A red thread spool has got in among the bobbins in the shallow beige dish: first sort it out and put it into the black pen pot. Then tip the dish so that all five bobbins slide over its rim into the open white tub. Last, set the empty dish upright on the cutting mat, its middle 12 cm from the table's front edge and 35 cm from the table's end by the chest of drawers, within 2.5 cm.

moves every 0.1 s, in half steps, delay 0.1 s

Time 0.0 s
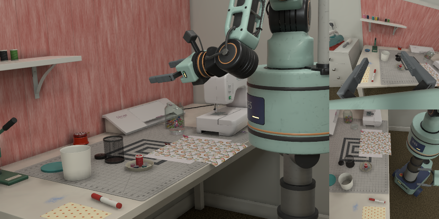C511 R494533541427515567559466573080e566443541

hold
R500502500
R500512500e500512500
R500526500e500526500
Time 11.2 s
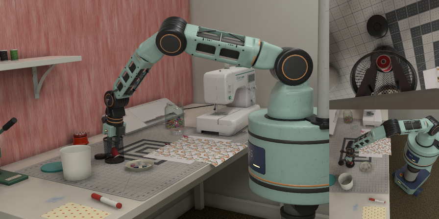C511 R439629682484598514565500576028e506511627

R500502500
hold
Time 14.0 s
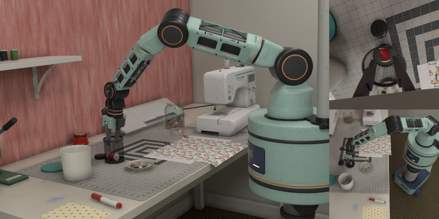C511 R440618681484598514565500576034e508503626

R560474479504492525500
R566496477505490529500
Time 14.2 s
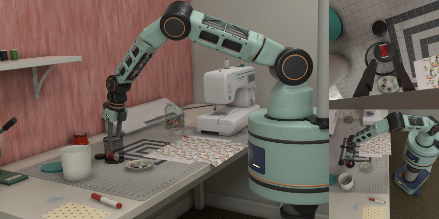C511 R442613680481597513564502576034e511496625

R558504480505490526500
R549510482504492522500
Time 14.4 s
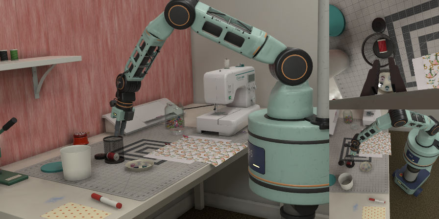C511 R447612678473595514562506578014e516488628

R545510483503492520500
R543512484503494520500
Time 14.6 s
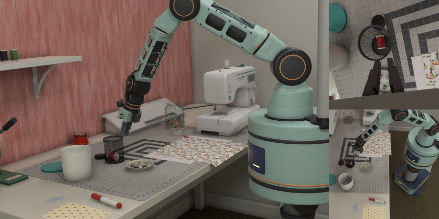C511 R452613677466593514559509580014e520483635

R539510488502494519500e578494667
R533508487502494519500
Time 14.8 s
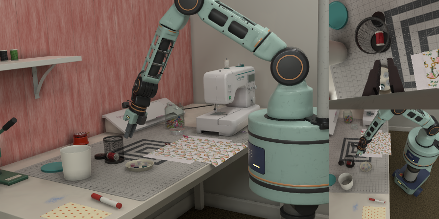C511 R455614675460591515557512581014e526480647

R530506487503494518500
R530506487502492519500
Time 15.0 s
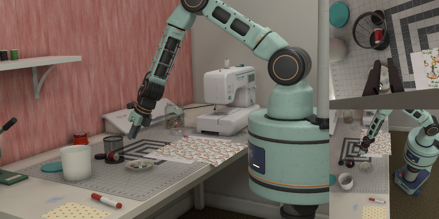C511 R458615674456588515555514582014e532480660

R541514484504490525500
R556524477503488533500e588586657
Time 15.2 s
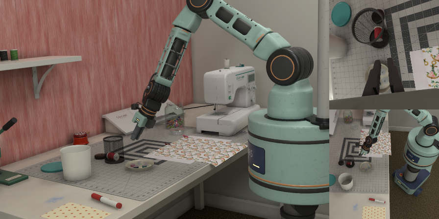C511 R461616673451586515553515583014e538482671

R556526474504488535500e594608658
R543520477503490530500e584610632
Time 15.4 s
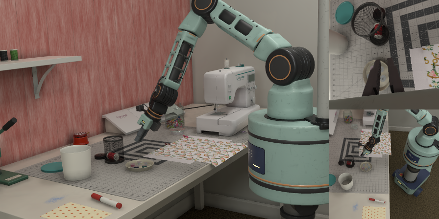C511 R465618672444582515549518585014e544488682

R527518479501492522500e582616613
R522520486501494517500e590634607
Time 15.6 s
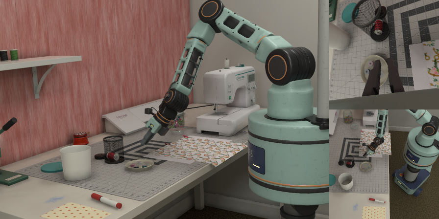C511 R469620670436576514544522587014e551497694

R522522486499494516500e613668610
R521518489502496516500e632700603
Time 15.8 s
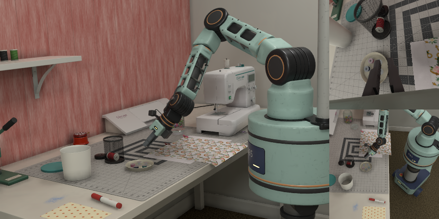C511 R471621668433573513542523588014e558506703

R514518489501496514500e637724579
R507520492503496513500e636738549
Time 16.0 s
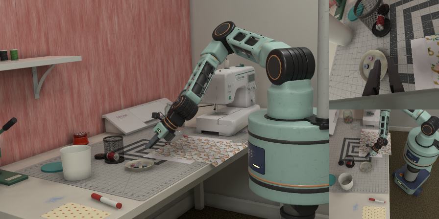C511 R473623667429570512539525588014e568521712

R500518497501496512500e625728517
R499510498502498509500e588666500
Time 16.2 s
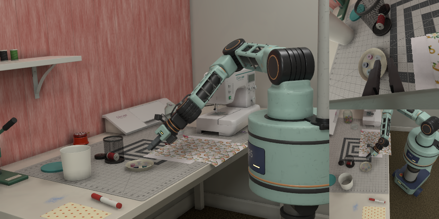C511 R474624667427568512538526589014e579540717

R498504501
hold
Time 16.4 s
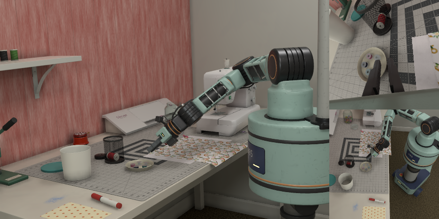C511 R474626667425565511536526589014e588557718

hold
hold
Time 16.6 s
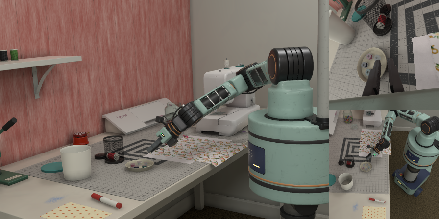C511 R474626667424564511536526590014e590561717

hold
hold
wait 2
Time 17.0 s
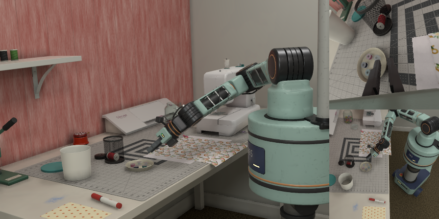C511 R474626667424564511536527589014e590561717

hold
R500502500
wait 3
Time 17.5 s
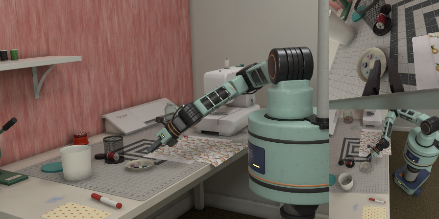C511 R474626667424564511536527589014e590561717

hold
R494510499e506530495
R486522501e509556488
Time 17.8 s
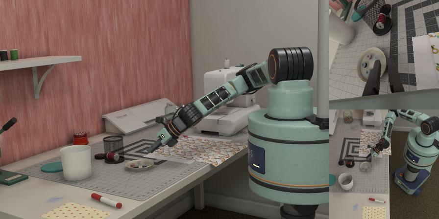C511 R474626667424564511536527589014e590561717

R476536501e510588477
R471542502e511602469
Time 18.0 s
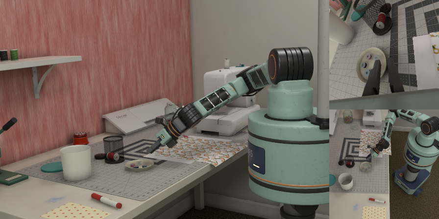C511 R473628667424564511536527589014e590565716

R472540499e512600466
R477536500e508584468
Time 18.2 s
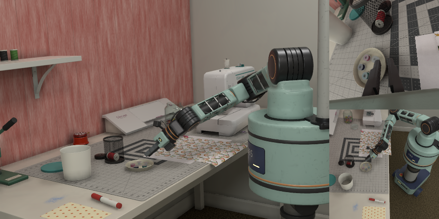C511 R470631667424564511536527589014e591572714

R484522499e506554478
hold
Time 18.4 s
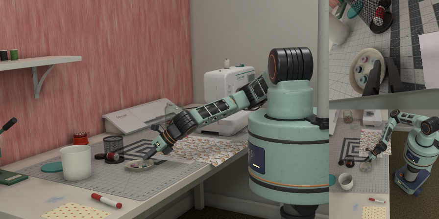C511 R469634667424564511536527589014e592580711

hold
hold
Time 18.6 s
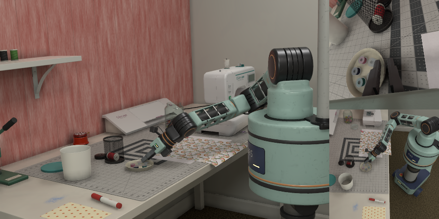C511 R467636667424564511536527589014e592583710

hold
R500498500500500500486
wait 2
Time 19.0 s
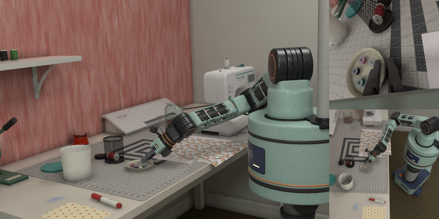C511 R467636667424564511536527589014e592584710

hold
hold
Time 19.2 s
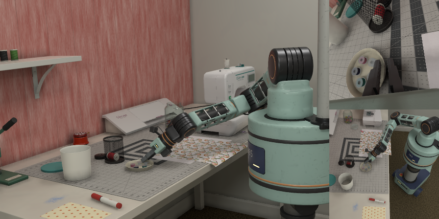C511 R467636667424564511536527589008e592583710

hold
hold
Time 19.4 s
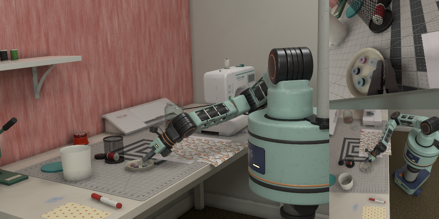C511 R467636667424564511536527589003e592583710

hold
R502500499
R502498499
R500486500e493476510
R498470501e480442523
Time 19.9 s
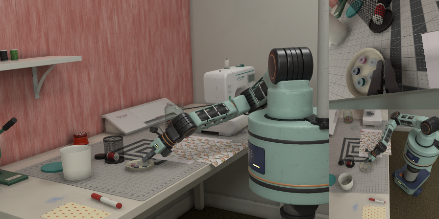C511 R467636667424564511536527589003e592583710

R490440500500498500500e462394537
R478414501500496500500e453378534
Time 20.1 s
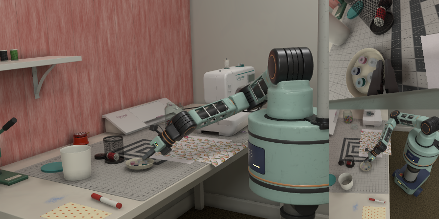C511 R467633667424564511536527589003e591580711

R458396505
R438392508500494500500
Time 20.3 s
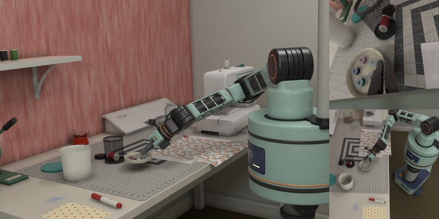C511 R465626667424564511535526590003e587570714

R417400511500494500500e432406504
R404408513500492500500e428416495
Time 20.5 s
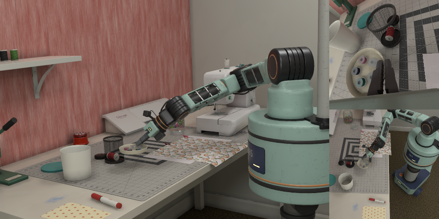C511 R460617668424564510534526590003e582561716

R393424515498494501500
R383436515500494503500
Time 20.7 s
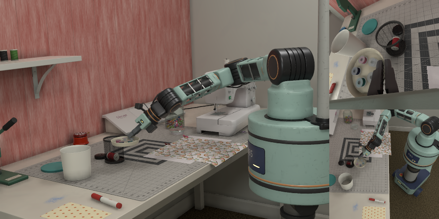C511 R452610669424564508532526591003e576554716

R375454515500494503500e412450472
R372470518501492502500e405464462
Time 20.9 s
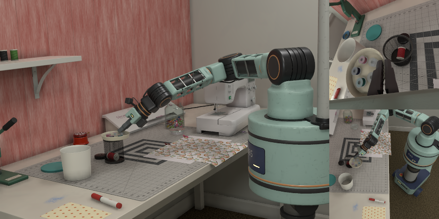C511 R442605670423564507530527592003e569548714

R377490517e410482458
R387506517500494500500e413494456
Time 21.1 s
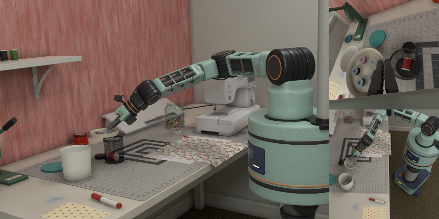C511 R431602671423564505528527592003e562544711

R411518513e433504463
R439520509500496500500e454508473
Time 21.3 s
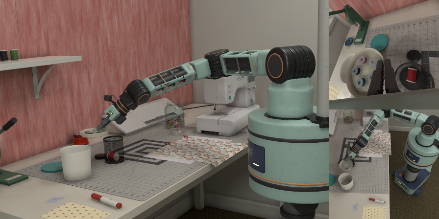C511 R422603673423564504527527593003e554543708

R469512506
hold
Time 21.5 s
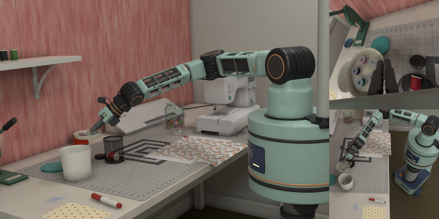C511 R417604673423564503526527593003e549543705

hold
hold
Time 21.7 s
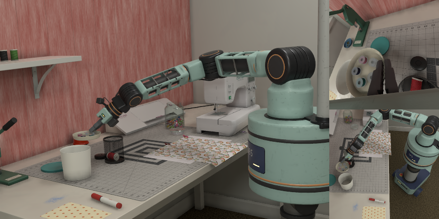C511 R416605674423564503525527593003e548544704

hold
R499492496509500498500
R497484490518500497500
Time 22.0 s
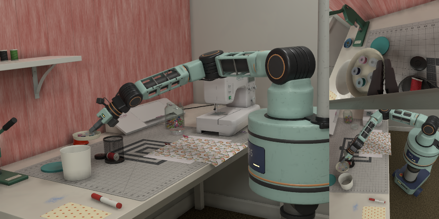C511 R416605674423564503525527593003e548544704

R493472475531498494500
R492466466539496492500
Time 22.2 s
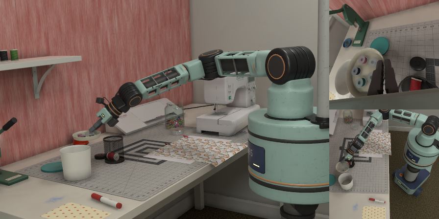C511 R416604673424564505525523594003e547542704

R488462459545496490500e443442456
R489462460549498488500e440440448
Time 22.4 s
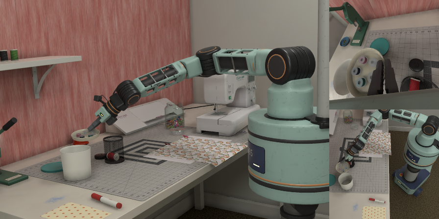C511 R415602671425565511525513596003e544538701

R492462466547500486500e439446444
R493464475549502485500e442446441
